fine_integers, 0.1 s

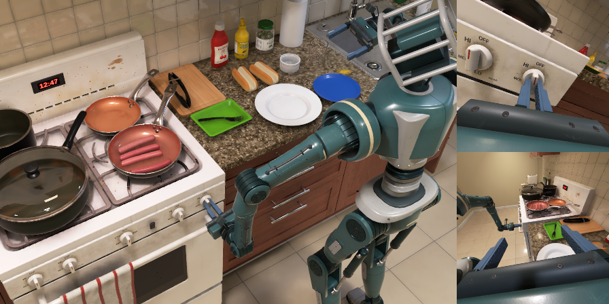R 395 -56 1264, 14 94 -31, 98 -9 16, 110. L 324 527 843, 100 0 1, 0 -98 19, 11. Camera -716 1143 2272, 60 -40 -69, -54 -84 2
39518,-5640,126355,-14719,-15036,-12321,11000,32384,52707,84341,21127,2041,21246,1085

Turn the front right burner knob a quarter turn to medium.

39525,-5609,126356,-14720,-15038,-12319,11000,32387,52855,84343,18894,5517,18920,0
